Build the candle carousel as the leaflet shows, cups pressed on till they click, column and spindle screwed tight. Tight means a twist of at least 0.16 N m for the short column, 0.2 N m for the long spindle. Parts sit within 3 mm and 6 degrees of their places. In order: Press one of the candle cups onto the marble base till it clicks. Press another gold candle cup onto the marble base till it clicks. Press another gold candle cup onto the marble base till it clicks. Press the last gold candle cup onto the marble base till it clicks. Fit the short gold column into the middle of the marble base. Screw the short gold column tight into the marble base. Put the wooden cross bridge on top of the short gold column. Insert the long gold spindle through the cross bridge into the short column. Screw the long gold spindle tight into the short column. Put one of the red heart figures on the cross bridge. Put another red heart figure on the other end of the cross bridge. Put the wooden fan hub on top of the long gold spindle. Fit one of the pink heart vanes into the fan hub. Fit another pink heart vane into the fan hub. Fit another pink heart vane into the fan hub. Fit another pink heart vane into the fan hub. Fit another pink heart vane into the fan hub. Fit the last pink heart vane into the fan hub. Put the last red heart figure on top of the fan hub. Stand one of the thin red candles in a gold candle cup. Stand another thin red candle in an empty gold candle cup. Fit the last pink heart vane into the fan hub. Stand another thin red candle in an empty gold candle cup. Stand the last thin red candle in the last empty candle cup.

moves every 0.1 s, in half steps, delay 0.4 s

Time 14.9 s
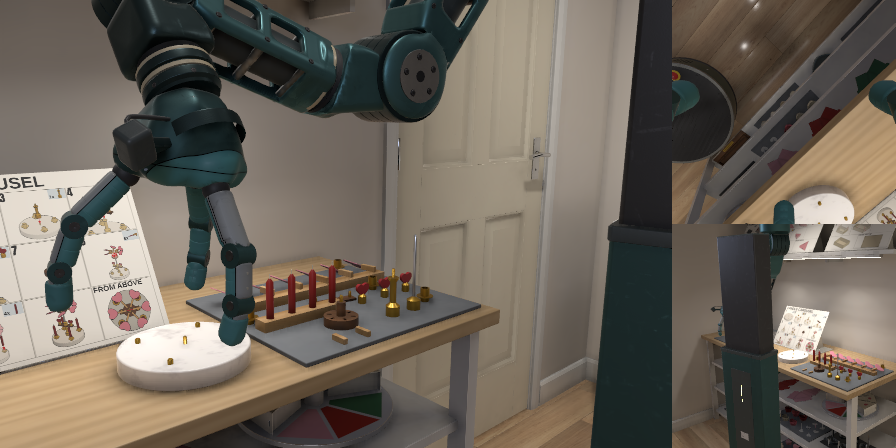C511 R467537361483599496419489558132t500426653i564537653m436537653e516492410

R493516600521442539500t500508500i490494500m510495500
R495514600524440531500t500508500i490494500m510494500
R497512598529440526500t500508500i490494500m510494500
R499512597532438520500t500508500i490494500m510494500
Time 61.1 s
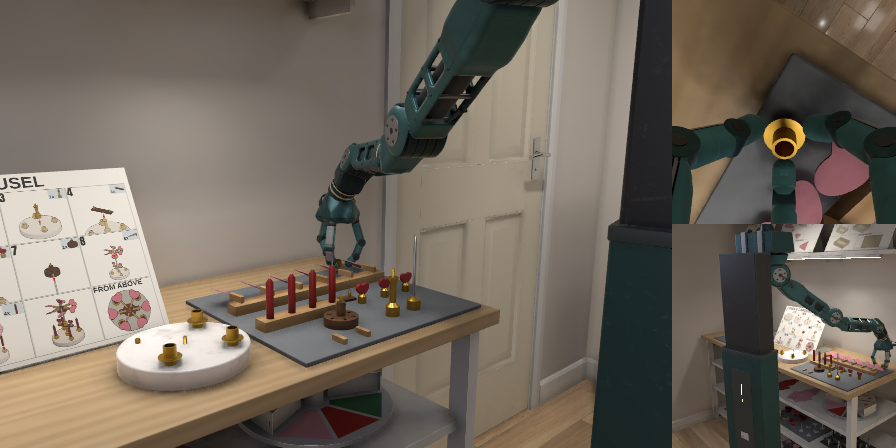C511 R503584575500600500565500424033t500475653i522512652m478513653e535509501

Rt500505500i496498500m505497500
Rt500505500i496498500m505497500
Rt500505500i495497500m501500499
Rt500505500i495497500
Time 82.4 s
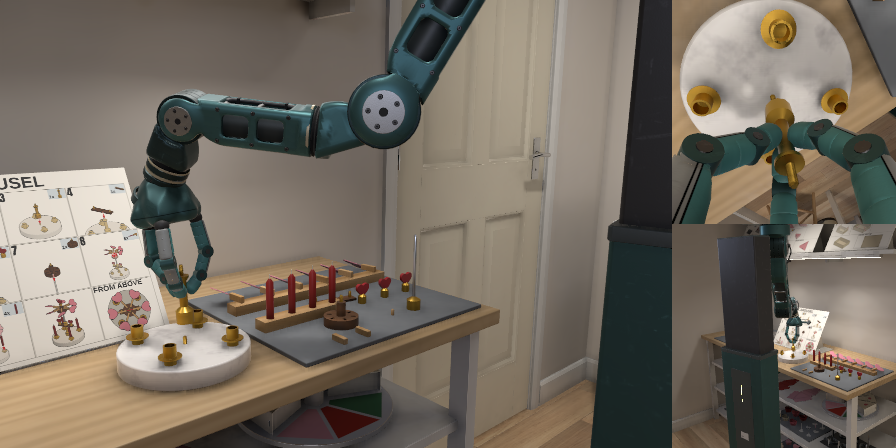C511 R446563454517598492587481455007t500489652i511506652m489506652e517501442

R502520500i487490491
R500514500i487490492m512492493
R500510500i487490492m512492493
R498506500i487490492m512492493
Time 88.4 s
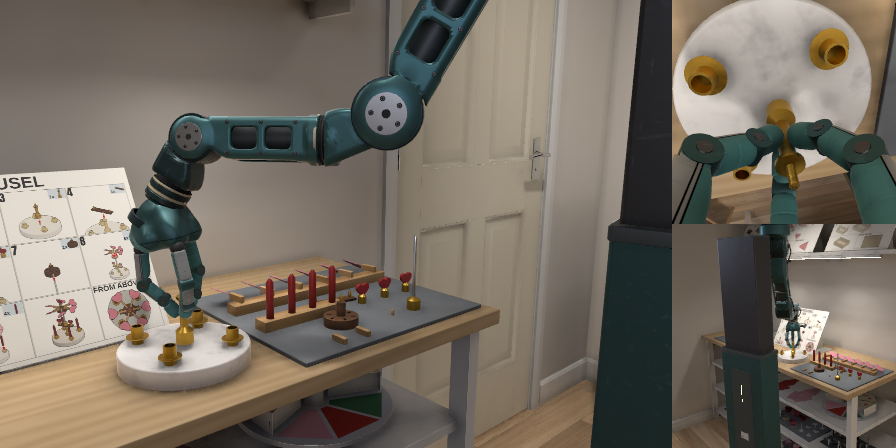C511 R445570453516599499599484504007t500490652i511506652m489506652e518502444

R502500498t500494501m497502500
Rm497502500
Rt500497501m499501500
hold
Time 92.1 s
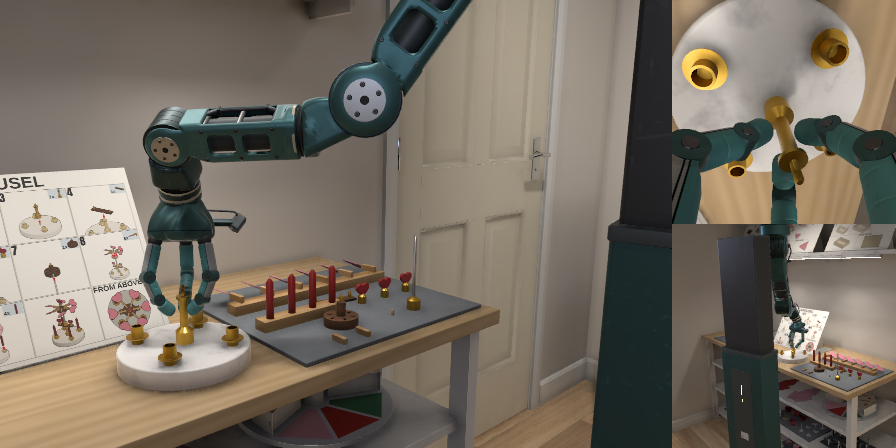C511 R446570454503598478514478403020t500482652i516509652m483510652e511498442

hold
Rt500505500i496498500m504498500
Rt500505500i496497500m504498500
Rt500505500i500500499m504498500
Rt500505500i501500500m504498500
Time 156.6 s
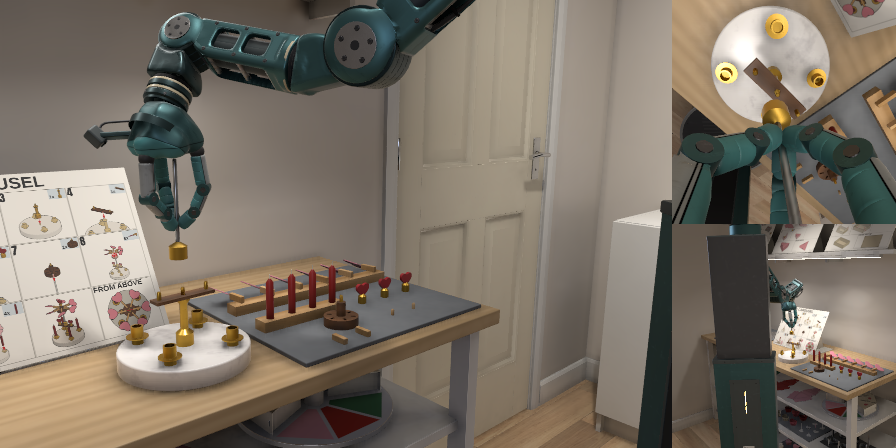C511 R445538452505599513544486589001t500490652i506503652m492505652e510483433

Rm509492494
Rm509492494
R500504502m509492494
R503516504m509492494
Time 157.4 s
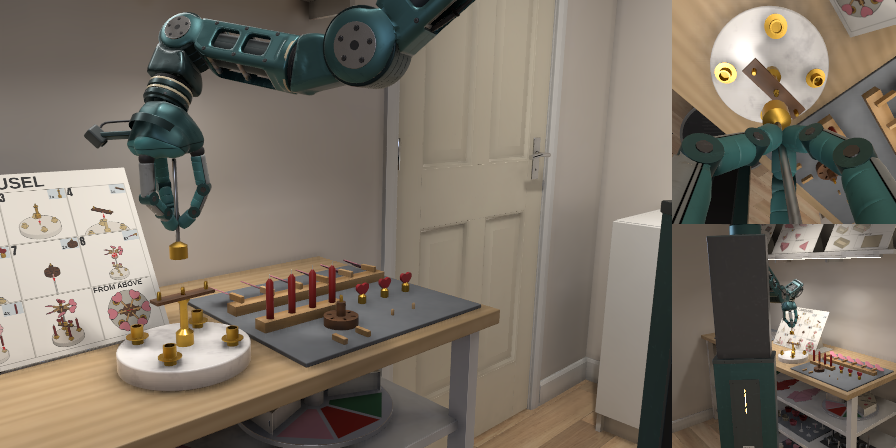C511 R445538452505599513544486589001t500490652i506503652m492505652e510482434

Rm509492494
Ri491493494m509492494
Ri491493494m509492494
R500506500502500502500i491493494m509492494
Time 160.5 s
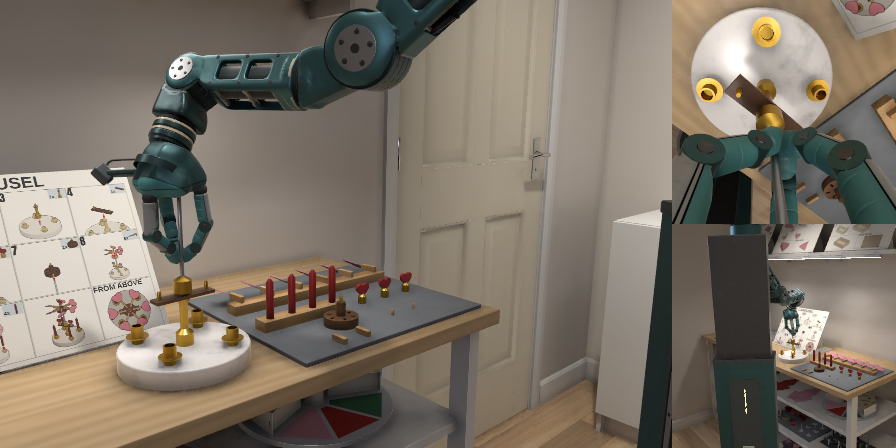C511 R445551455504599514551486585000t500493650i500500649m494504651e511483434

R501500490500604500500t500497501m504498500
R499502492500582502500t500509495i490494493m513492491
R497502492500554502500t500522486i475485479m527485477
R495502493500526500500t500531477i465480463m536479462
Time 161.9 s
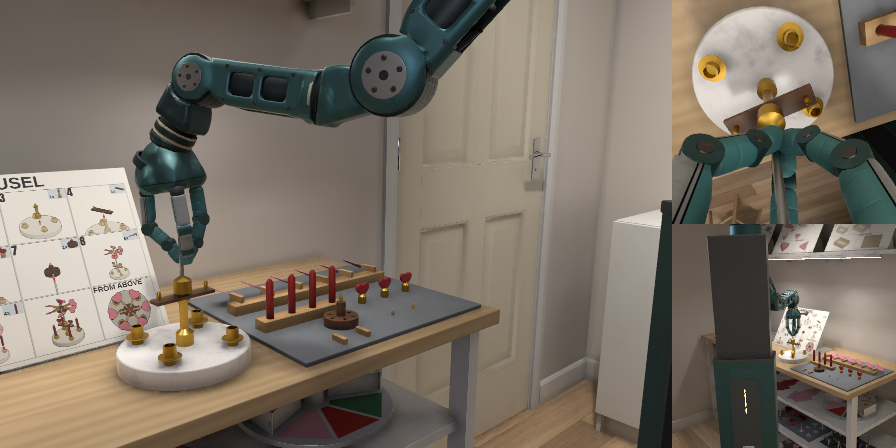C511 R447551455514599501598486487000t500491651i503502651m493504653e518491427

Rm499500500
R503500504
hold
R500500500500490500500
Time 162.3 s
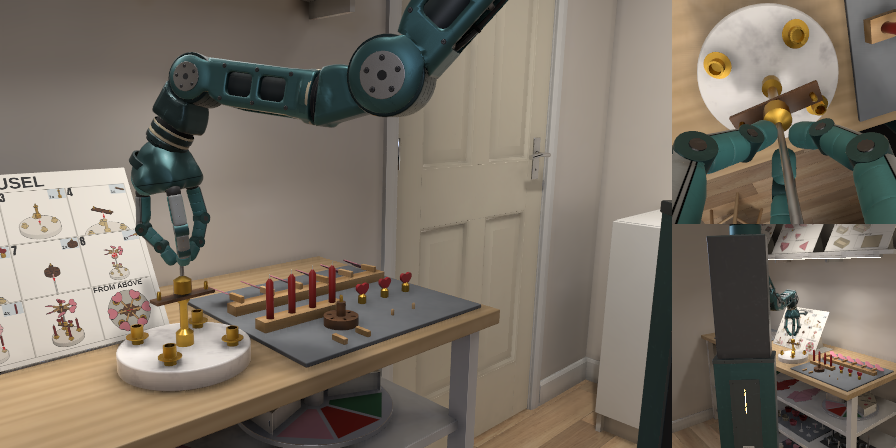C511 R446551453514599501598487488011t500485653i511507652m488507652e517491427

R497498496500470498500
R499498496501444496500
R498498498501418494500
R498498498501400494500
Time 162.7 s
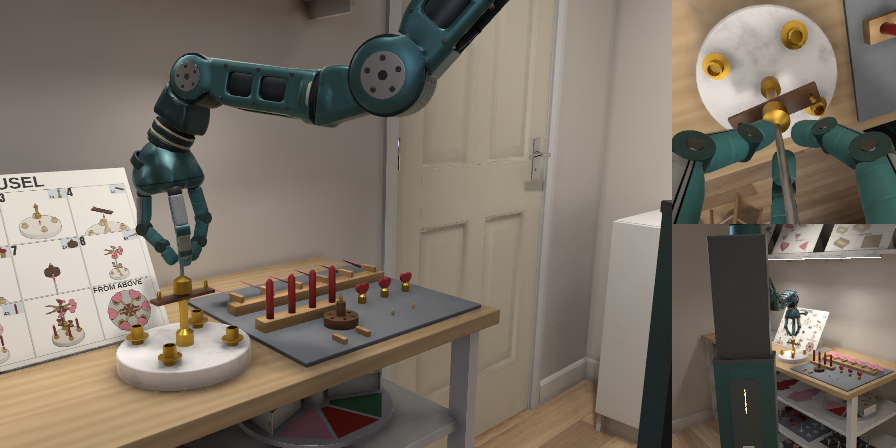C511 R447551454513599500598487488015t500484652i513508652m486508653e518491427

R499498496501394494500
R499498496501394494500
R501496496503394494500
R501496496504394497500
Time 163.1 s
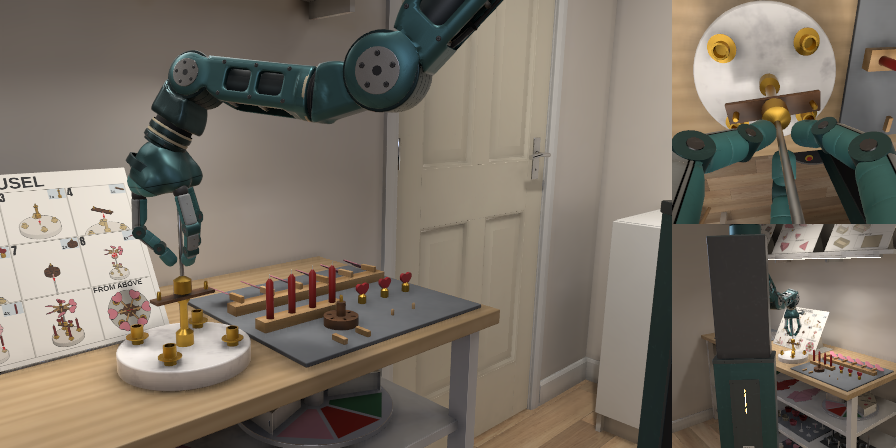C511 R446551453515599506596484525015t500484652i513508652m486508653e516489429

R503498496504392497500
R504498499502394498500
R504498501500394498500
R504500501500394500500
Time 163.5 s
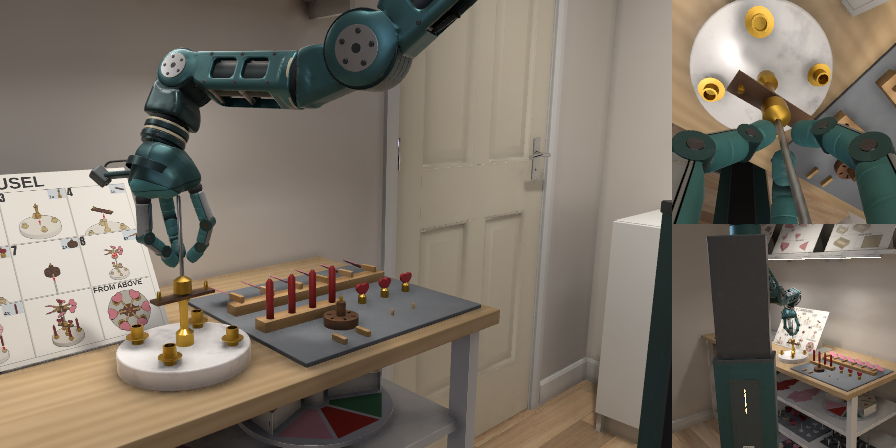C511 R446550453511598517559480579015t500484652i513508652m486508653e510483432

R502500502500392500500
R504500503500392498500
R502498502500394498500
R502500502500394500500
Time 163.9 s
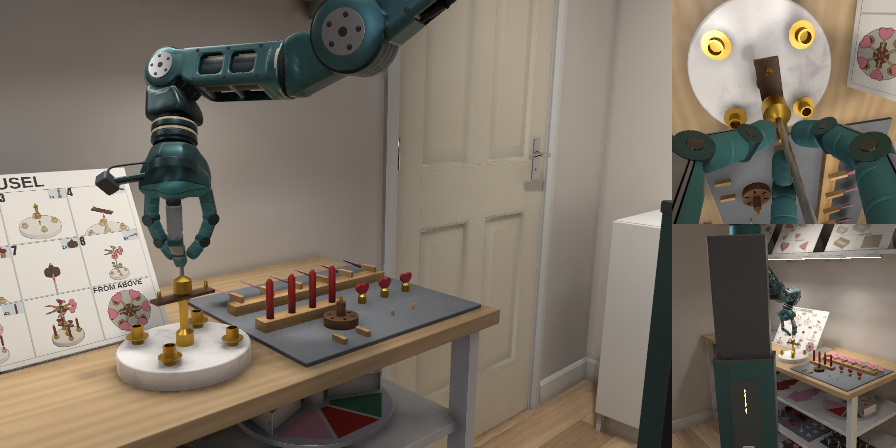C511 R447550453494597522477477595015t500484652i513508652m486508653e506478432

R502500502500394500500
R500500502500392500500
R500500502502392500500
R500500502502394500500
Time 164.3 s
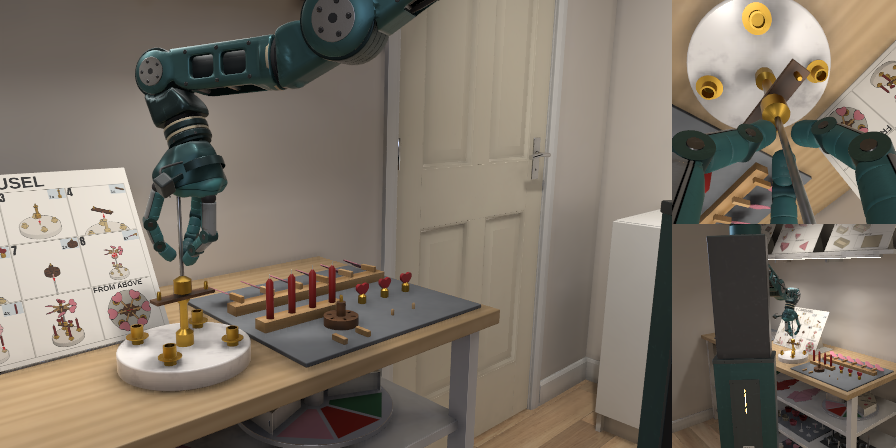C511 R447550453480597512417477551015t500484652i513508652m486508653e503475432

R498500502502394500500
R496500501502392500500
R498500500502392498500
R498500500500394500500
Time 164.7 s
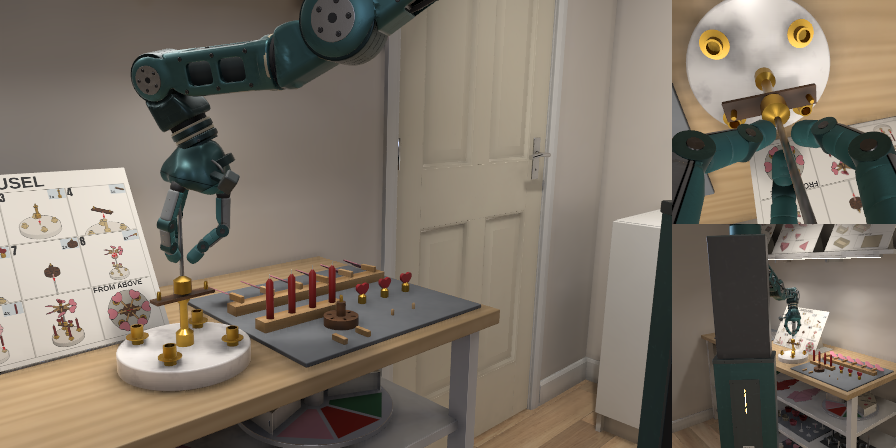C511 R447550453477597495405477478015t500484652i513508652m486508653e504476431

R496500499500394500500
R496500501502404500500
R498500502502422500500
R500500500500450500500
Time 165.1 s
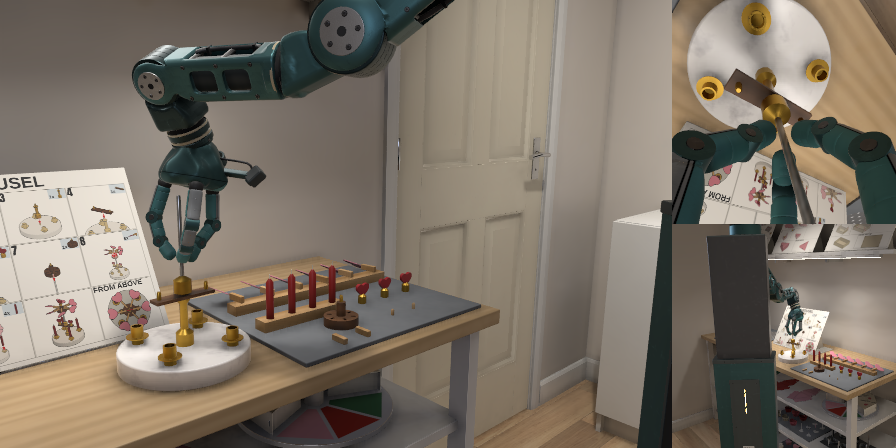C511 R446550453488597481448477418015t500484652i513508652m486508653e506480429

R500500500500476502500
hold
hold
hold
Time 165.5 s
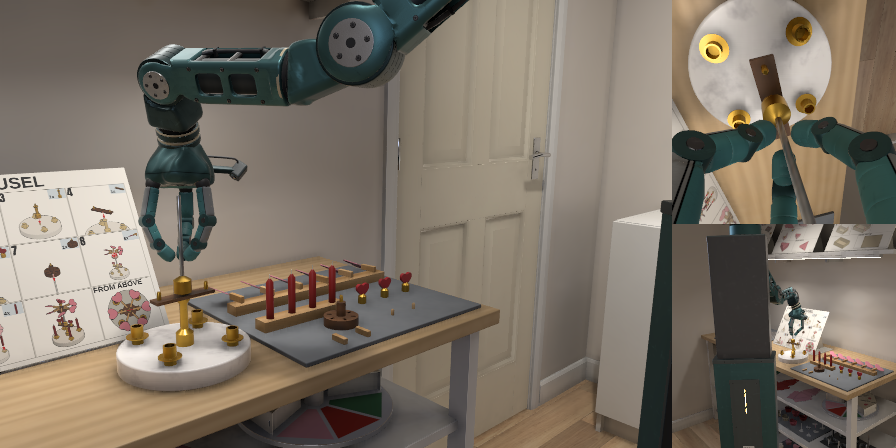C511 R446550453503597478512478403015t500484652i513508652m486508653e509483428

Rt500505500i496498500m505497500
hold
Rt500505500i496498500m505497500
Rt500505500i496497500m505497500
Rt500505500i496497500m505497500
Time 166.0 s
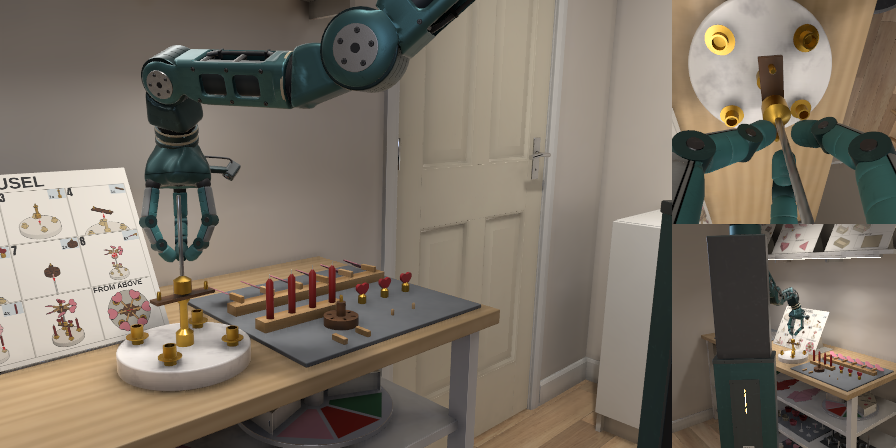C511 R446550454505598478522478405015t500484652i513508652m486508653e510484428

Rt500501499i499499499m502499498
Rt500511493i485492490m516491489
Rt500522485i472484477m529483476
Rt500530478i464479465m537479464
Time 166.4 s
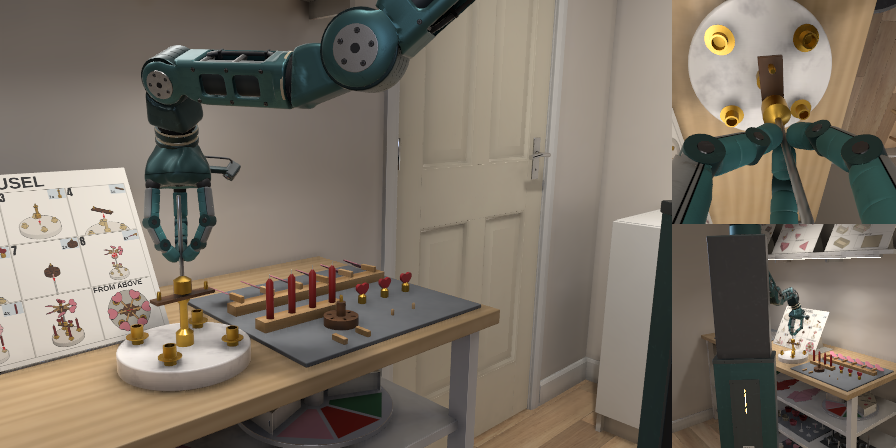C511 R446550453505598478522478405005t500490653i510506653m491505653e510484428

hold
R500498498500512500500t500527480
R502496498500532500500m536479464
R502496498500560500500t500524482i466481468m535480466
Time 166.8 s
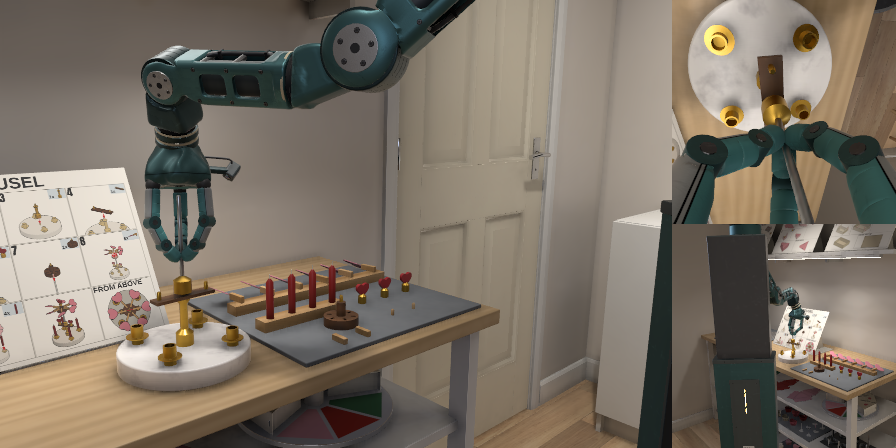C511 R446550453505597478522478405000t500492651i508504652m493504652e510484428

R504498497500590500500t500525482
R504496497500608500500t500521487i471484475m531482473
R503496496498614500500t500521486i470484474
R503498494498616500500t500523484i467482470m534481468
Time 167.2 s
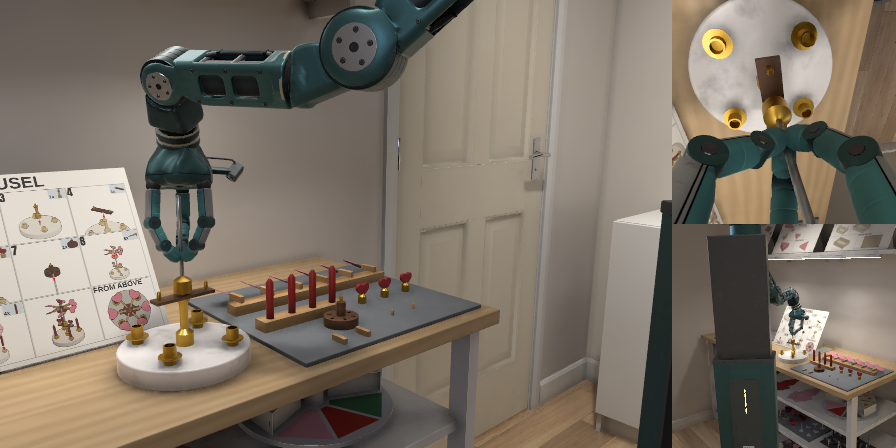C511 R446550454502597478512478403000t500494651i507504652m493504652e509484428

R503498494498616498500t500527481i465480466m537479464
R501496494498614498500m537479464
R501496494498614500500i465481466
R499496496500616500500i465481466
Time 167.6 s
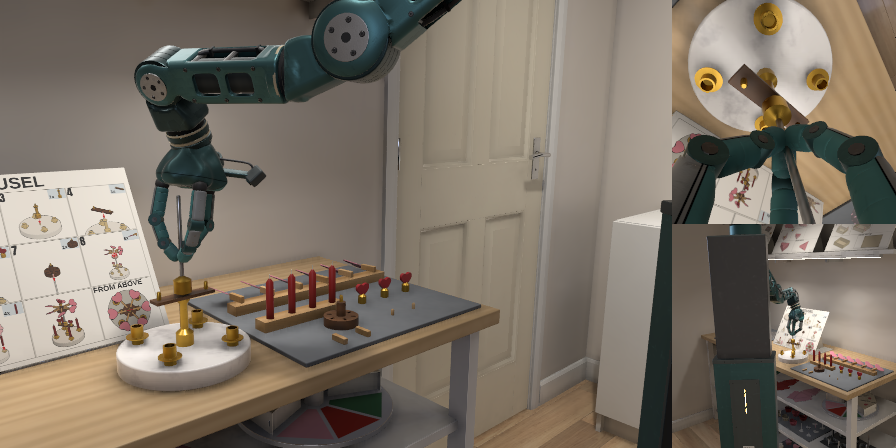C511 R447550453486597482445477420000t500493651i507504652m493504652e507480429

R499496496500616500500
R497496496498616500500
R496498497498616500500
R496498497498614500500
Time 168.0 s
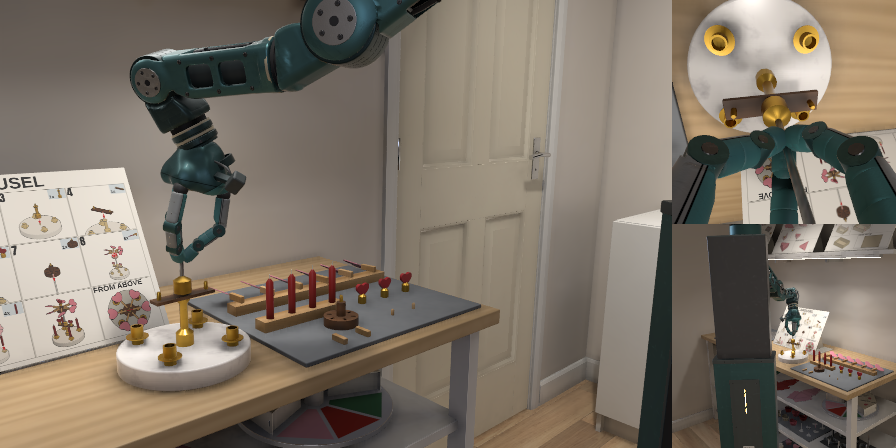C511 R447550453478597495405477477000t500494651i507504652m493504652e504476430

R496496497500616502500
R496496499500616502500
R496498499500616502500t500526481i465481466m537479463
R496498501500614500500i465481466m537480463
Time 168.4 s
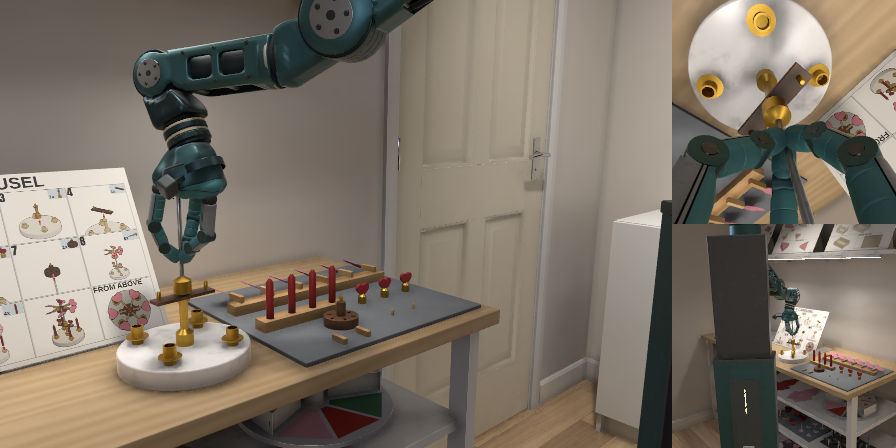C511 R447550452482597513420478555000t500494651i507504652m493504652e503475432

R498496502500616500500i465481466m537480463
R498496502500614502500i465481466m537480463
R498498502500616502500i464481466m537480463
R499498504500616500500i464481466m537480463
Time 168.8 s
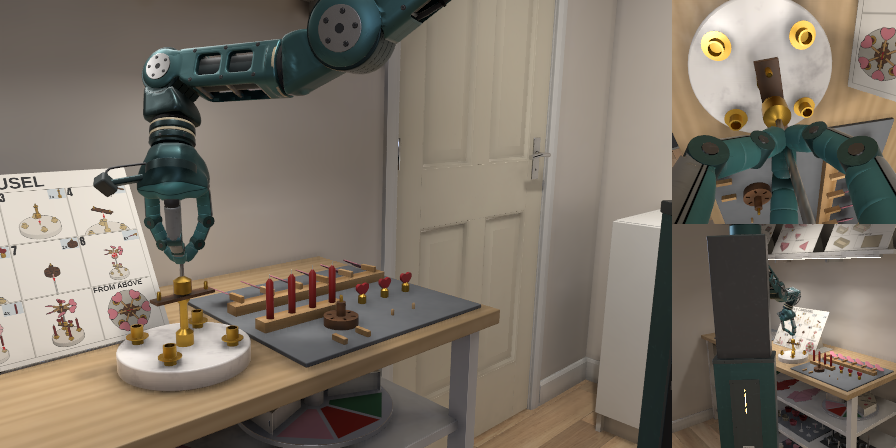C511 R446550452500597523497477597000t500494651i507504652m492504652e506479432

R499496504500614500500i464482466m537480463
R500496502502604500500i464482466m537480463
R500496502502582500500i464482466m537480463
R502496500502554502500i464482466m537480463
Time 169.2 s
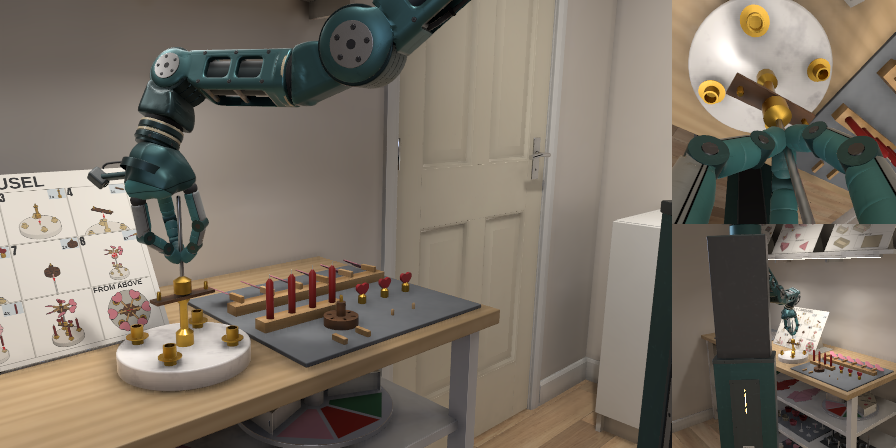C511 R446550453517597515571477567000t500494651i507504652m493504652e510483431

R502496500500526502500t500524483i466483468m536481465
Rt500518488i471486476m531484474
R500496498t500517489i472487478m529485476
Ri472487478m530485476
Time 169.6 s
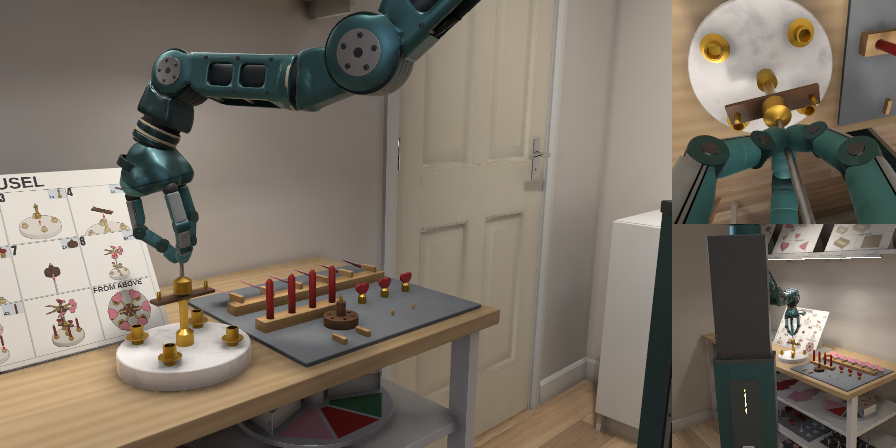C511 R445550453523597500597477502000t500494651i507504652m493504652e511485430

Ri472487478m530485476
Rt500515491i477489483m525488481
Rt500506497i490496495m510495494
Rt500499500i501500500m499500500
Rt500499500
Rt500499499i501501499m499501499
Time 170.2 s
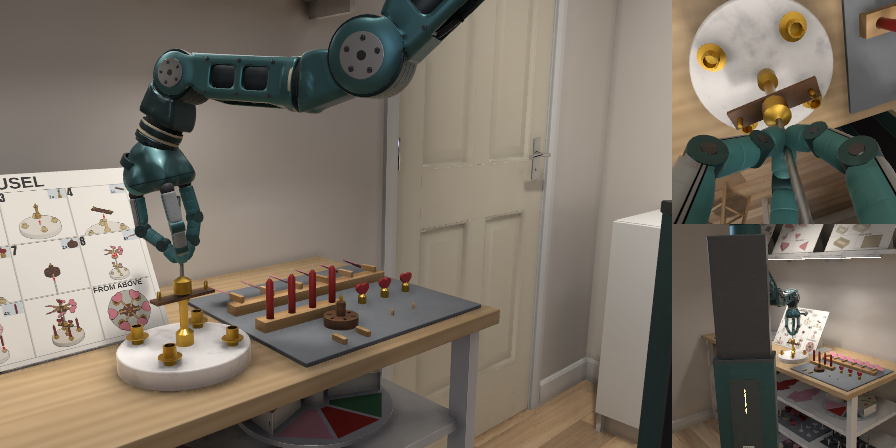C511 R446550453522598497597478491000t500493651i507504652m493504652e512486429

Rt500498499i501501499m499501499
Rt500496499i503501499m497502499
Rm497502500
Rt500499501
Rt500499501
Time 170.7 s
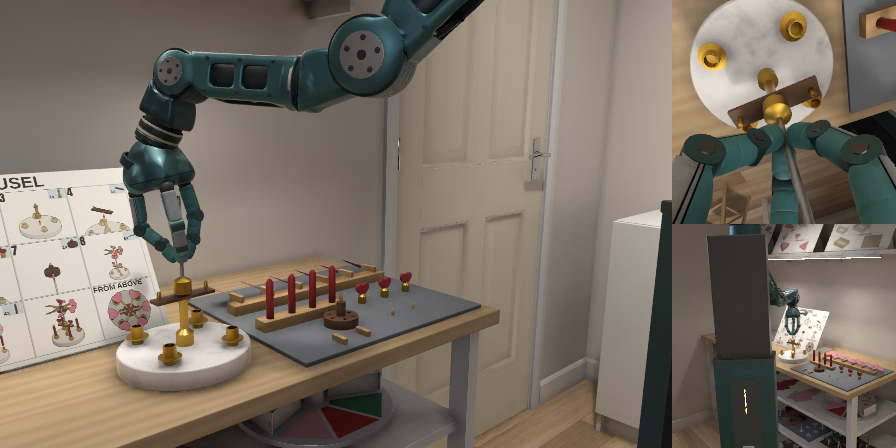C511 R446550453522598498597478491004t500491652i510506653m491505653e512486429

Rt500498501m499501500
Ri501500501
R502500500500498498500t500498501
R500500500500480500500
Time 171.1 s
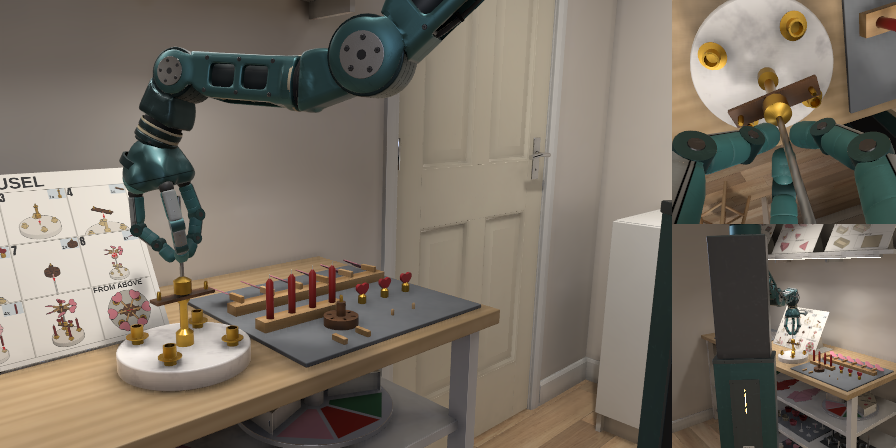C511 R446550453522598498597478491011t500487651i512507652m488507652e512486429

R500500498502454500500
R501500496500424500500
R503500496500400500500
R502500498500388500500
R502500498500384500500
R502500498500384500500
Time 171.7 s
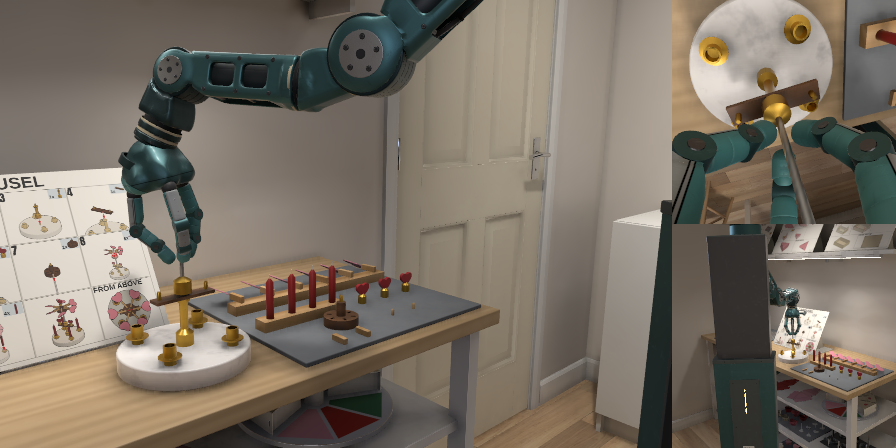C511 R446550453522598500598478501014t500485653i513508653m487508652e512485429

R502500498500386500500
R502500498498386500500
R504500499498386500500
R504498501500384500500
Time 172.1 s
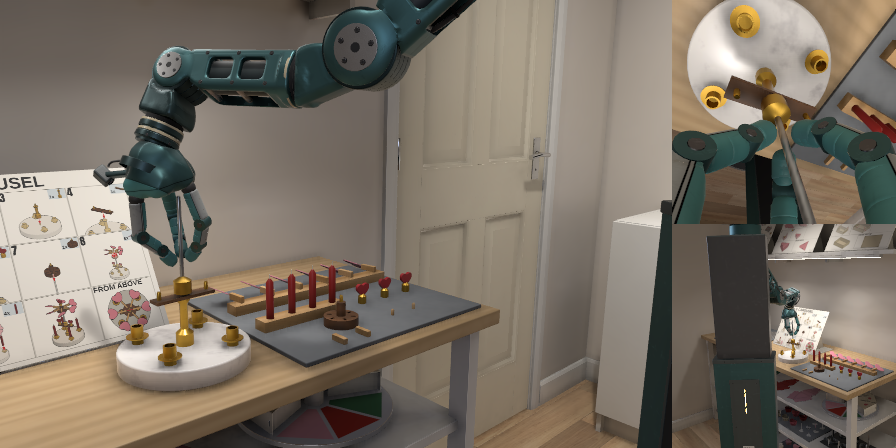C511 R446550453515597517565477572014t500485653i513508653m487508652e510483431

R504500503500384500500
R502498502500384500500
R504500503500386498500
R502500502502386498500
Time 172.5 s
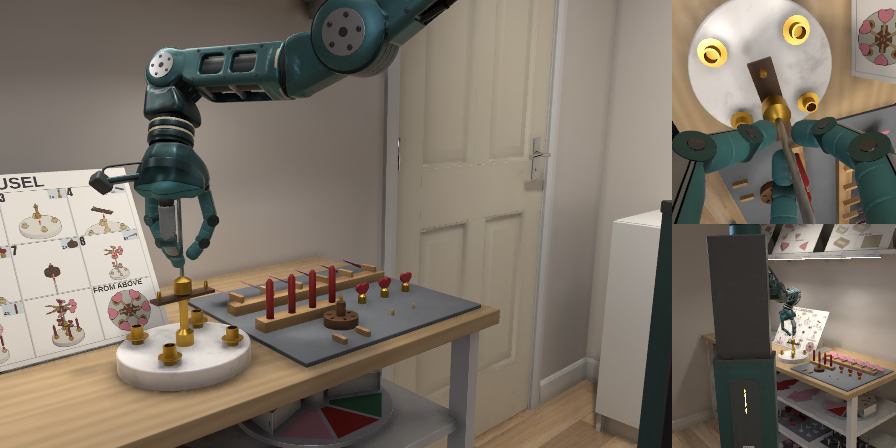C511 R446550452497597522490477597014t500485653i513508653m487508652e507479432

R502500502500384500500
R500500502500384500500
R500500502500386500500
R498500502502386500500
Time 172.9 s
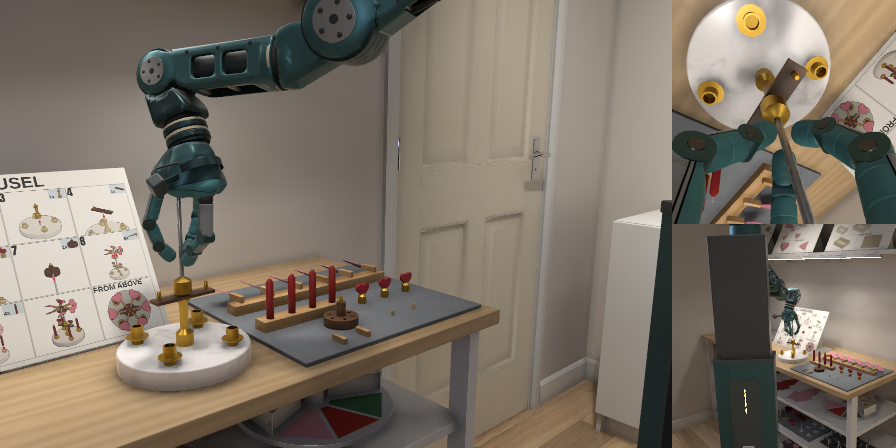C511 R447550453483597515428477565014t500485653i513508653m487508652e504475432

R498500502502384500500
R498500502502384500500
R498500502500384500500
R496500501500384500500
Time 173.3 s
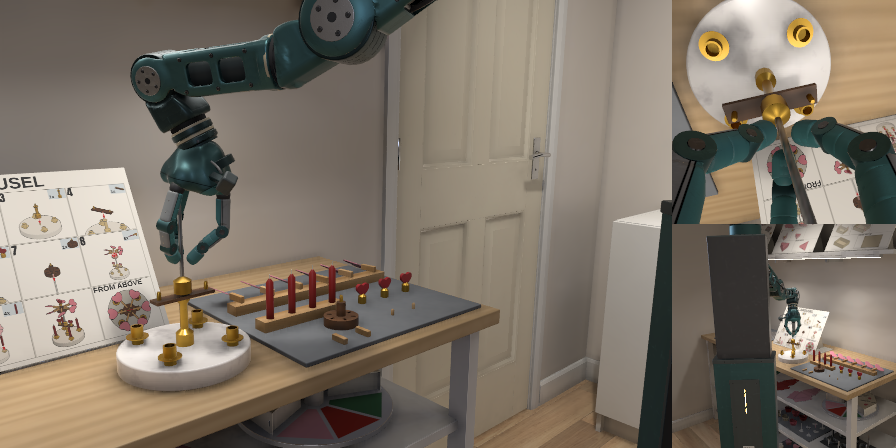C511 R447550453477597497403477490014t500485653i513508653m487508652e503476431

R496500501502388500500
R498500500502408500500
R498500500502430500500
R500500498500462502500
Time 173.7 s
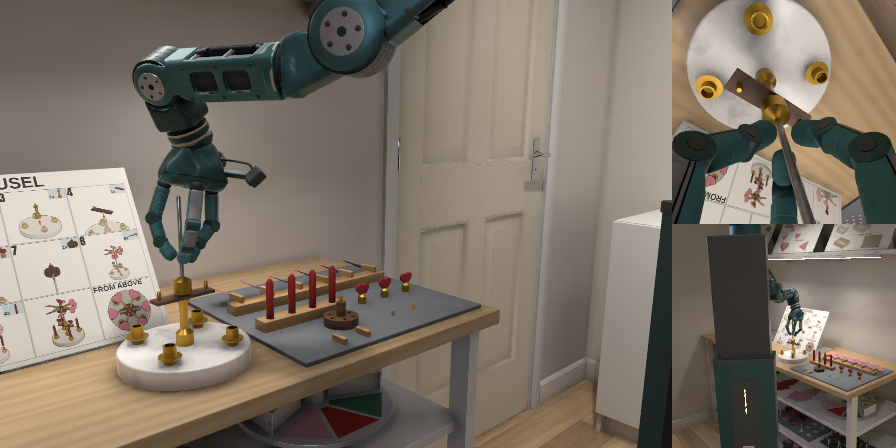C511 R446550453489597480452477416014t500485653i513508653m487508652e506480429

R500500500500486502500
hold
R500500500
Rt500503500i498499500m501499500
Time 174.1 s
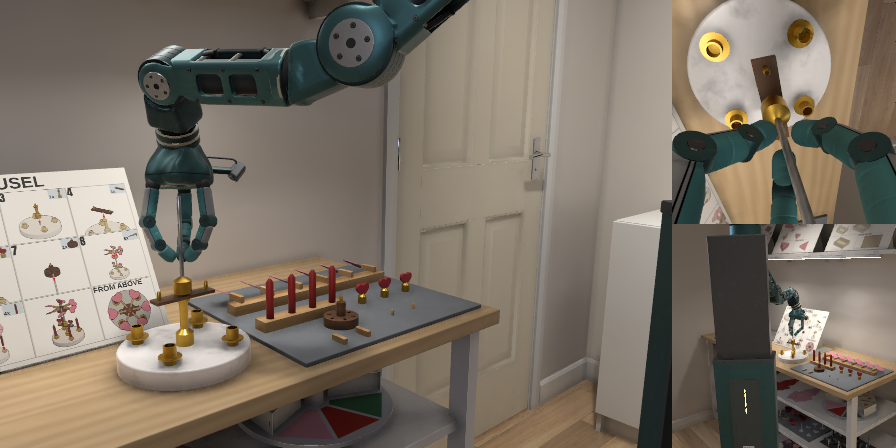C511 R446550453503597478510477403014t500485653i513508653m487508652e509483428

Rt500505500i495497500m504498500
Rt500505500
Rt500505500i495497500m504498500
Rt500505500i495497500m504498500
Rt500500499i499499499m504498500
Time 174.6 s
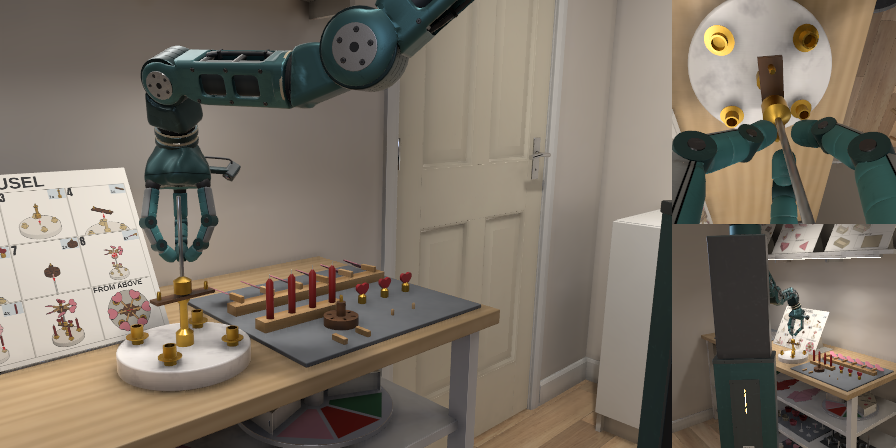C511 R446550454505597478522478405013t500485653i513507653m487508652e509484428

Rt500506497i492496496m506497497
Rt500518489i478487483m520488485
Rt500524485i471483476m527484477
hold
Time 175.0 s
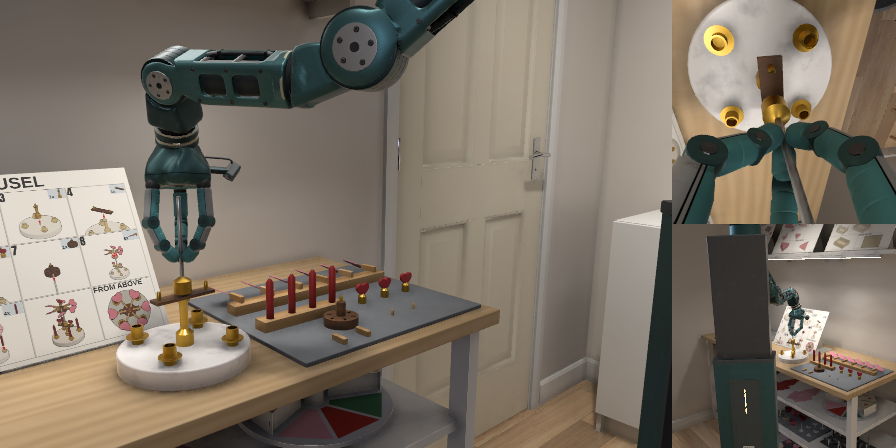C511 R446550454505597478521478405004t500491653i509505654m491505653e509484428

R500498500500502500500m526485479
R502498500500520500500t500521487
R502498498500546500500
R504498499500576500500
R504498499498600500500
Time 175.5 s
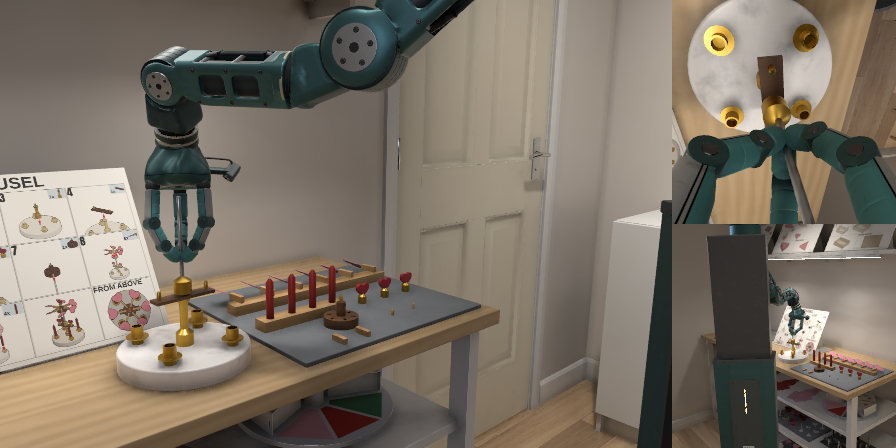C511 R446550454505597478521478405000t500493652i507504652m493504652e509484428

R504498497498612500500t500522486i470483475m527484477
R504498497500616498500t500525483i467481470m530483472
R503498494500616498500t500527480i464479465m533481468
R501498494500614500500t500528479i463479463m535480466
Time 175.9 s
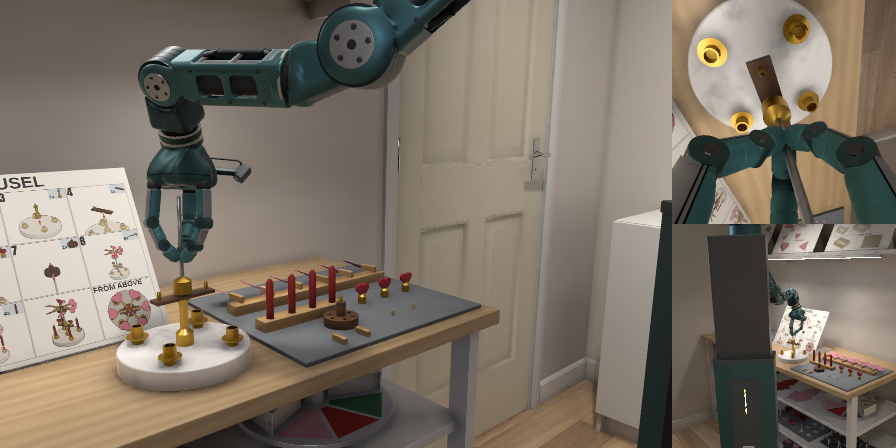C511 R446550454497597478491478403000t500493652i507504652m493504652e508483428

R501498494498614500500
R501498494498616500500t500528480
R499498494498616500500
R497498496500614500500
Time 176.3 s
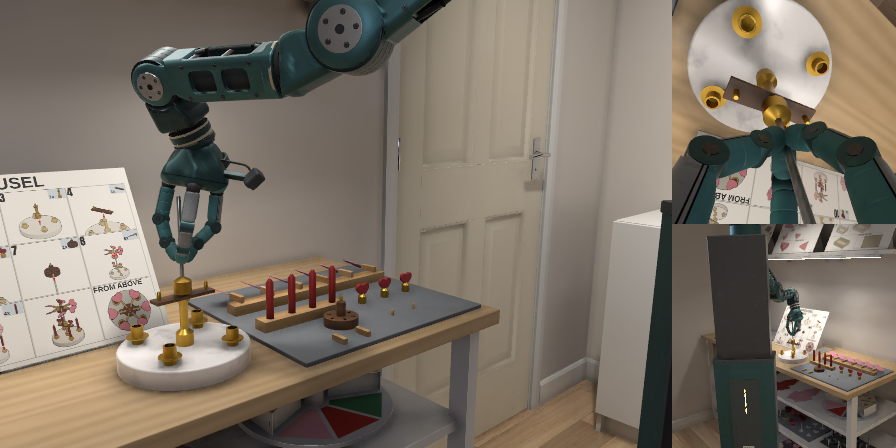C511 R447550453482597487422478441000t500493651i507504652m493504651e505478429

R497498496500616500500
R496498497500614502500
R496498497498614502500
R494498499498614502500
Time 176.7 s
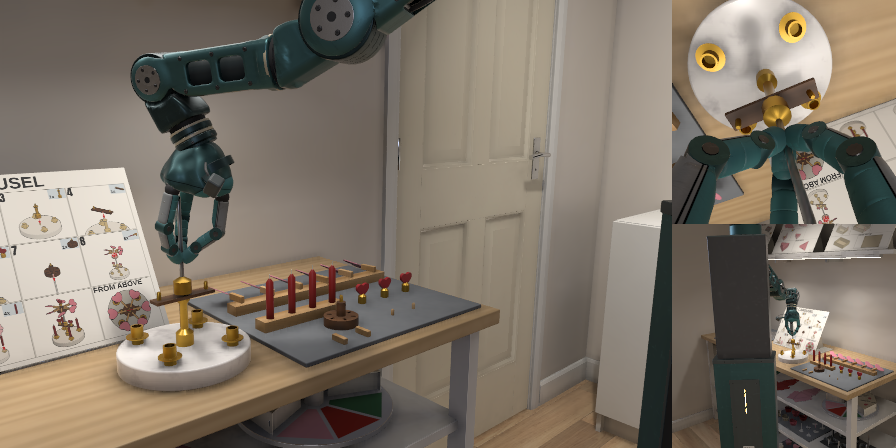C511 R447550453478597504404477518000t500494651i507504652m493504651e503475431

R494498499500616500500
R496498501500616500500
R496498501500616500500
R496498501500616502500
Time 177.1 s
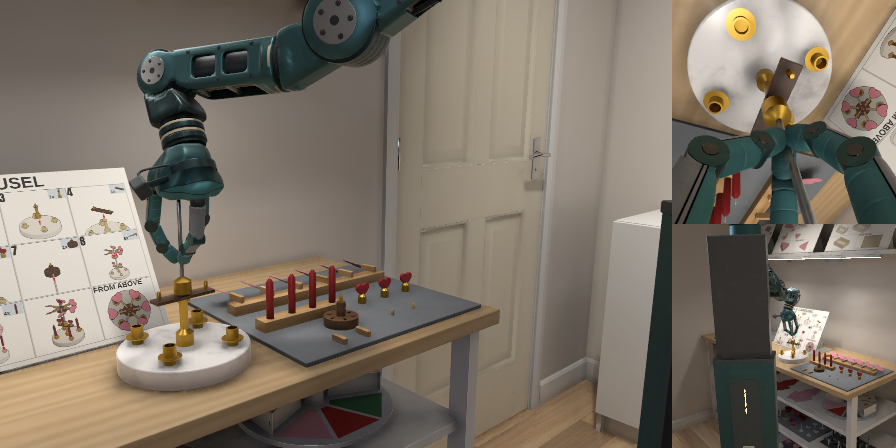C511 R447550452486597518440477577000t500494651i507504652m493504651e505476432

R497498504500614502500
R497498504500614500500t500527481m535481466
R499498504500616500500m535481466
R499498504502614500500m535481465
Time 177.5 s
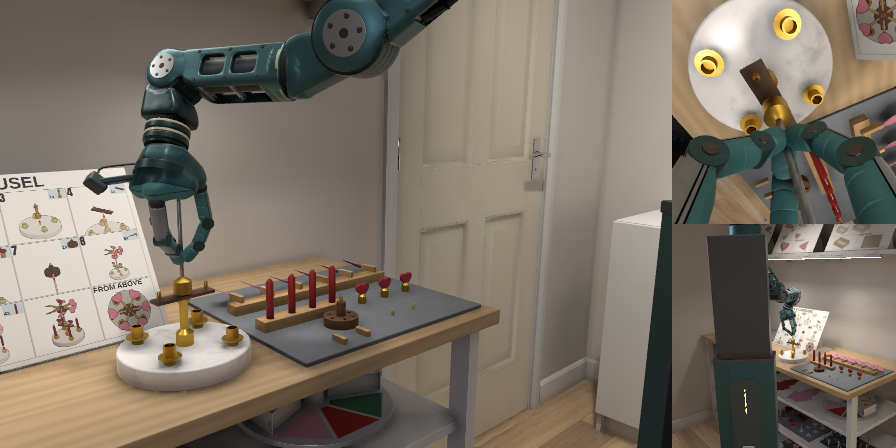C511 R446550452505597522518477596000t500494651i507504652m493504651e507480432

R499498504502594500500m535481465
R502498502500568500500m535481465
R502498500500538500500t500525483i464480465m534482468
R500498500500514500500t500519488i469483474m529486476
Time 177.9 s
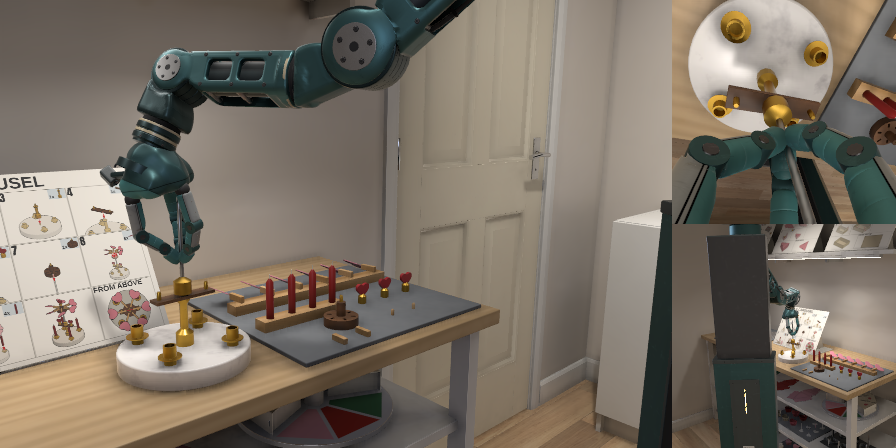C511 R446550453521597509588477542000t500494651i507504652m493504651e510484431

Rt500518489i470484476m527487478
Ri470484476m527487478
Ri470484476m528487478
Ri470484476m528487478
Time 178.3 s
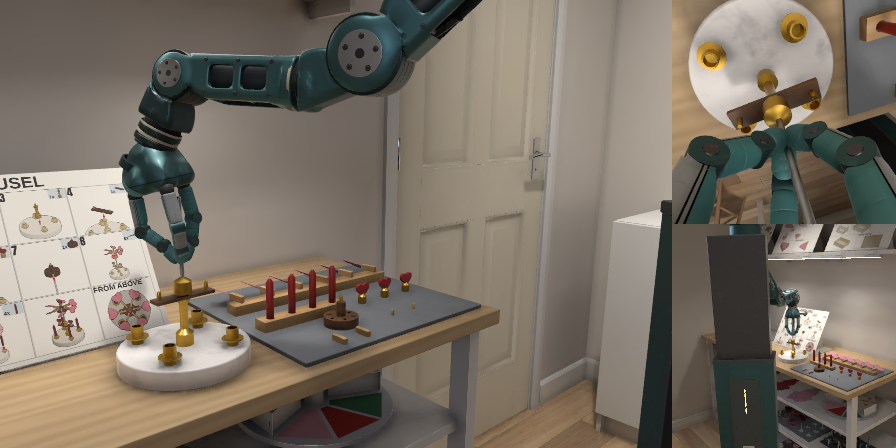C511 R445550453522597498597478492000t500494651i507504652m493504651e511485429

Rt500511494i482490488m517492489
Rt500501499i498499499m502499499
R502498500t500499500i501500500m499500500
Rt500499500i501501500m499501500
Rt500499499i501501499m499501499
Rt500498499i502501499m499501499
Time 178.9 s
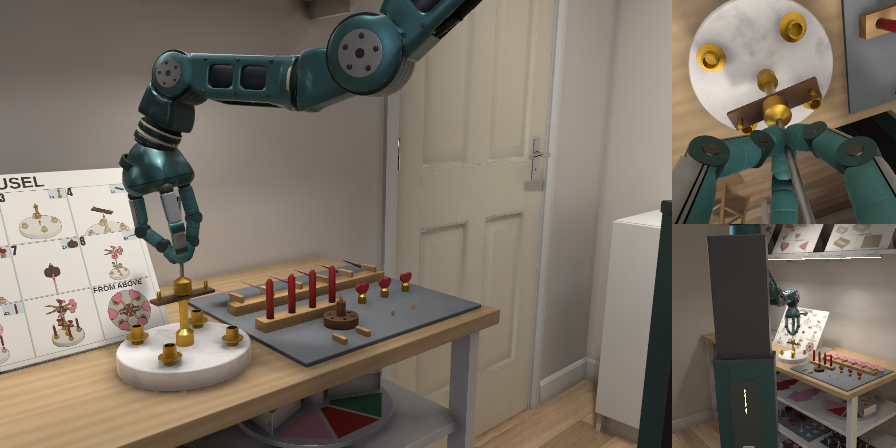C511 R445550453522597498597478491000t500493652i508504653m492505652e511485429

Rt500495500i504503500m496502500
Rt500495501i504502500
Rt500496501i502501500m498501501
hold
hold
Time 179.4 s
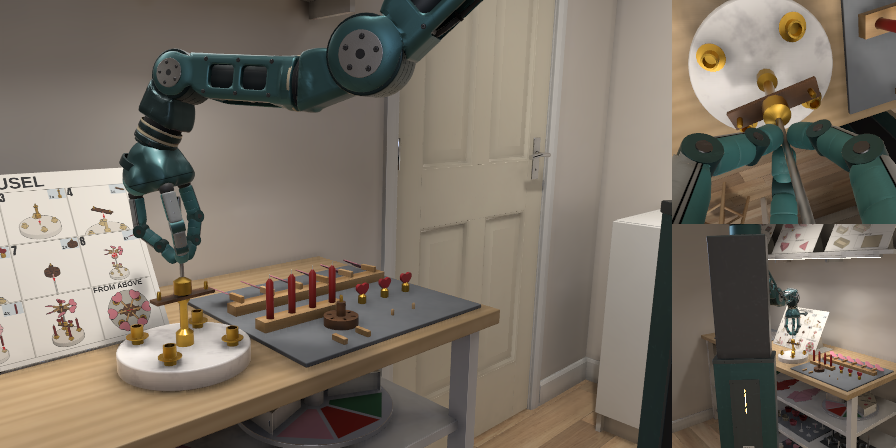C511 R446550453522597498597478491006t500490651i510506653m490506652e512485429

hold
R500500498500492500500
R500500498500472500500
R500500498500444500500
R501500496500418500500
R501498496500402500500
